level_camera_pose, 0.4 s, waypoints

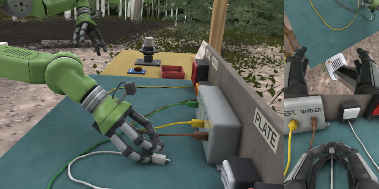R 33 307 528, 77 60 -21, -27 0 -96, 0, tips 18 -5 146, 18 5 147, -18 9 147, -18 -9 147. L -210 196 1174, 27 78 -56, -50 -38 -78, 126, tips 18 74 147, 18 -74 147, -18 -74 147, -18 74 147. Base. Camera 335, 1 32 95, 100 -4 0
R508577382577560479473500404000t500500500i500500500m500500500r500500500 L447549544527578444450462422126t500500500i500500500m500500500r500500500 B500500500

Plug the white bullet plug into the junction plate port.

R509574382577560480474500403000t500538469i500449449m500447449r500554448 L448549543527578444450462422126
